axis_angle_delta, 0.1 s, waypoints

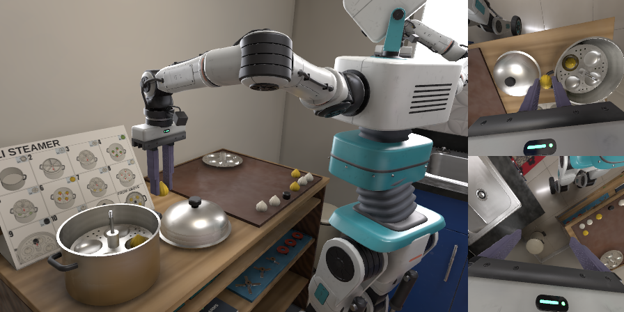R 300 -350 396, 0 0 -100, 34 94 0, 128. L 222 607 195, 0 -1 -100, -36 93 -1, 31. Base. Camera -519 868 558, 80 -51 -33, -52 -85 5

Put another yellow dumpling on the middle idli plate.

right position: 0.0 0.1 0.0
left position: -4.3 7.9 1.6; rotation: 0.29 -0.01 0.96 2.3; gripper: 2.9
base: 0.0 0.0 0.0
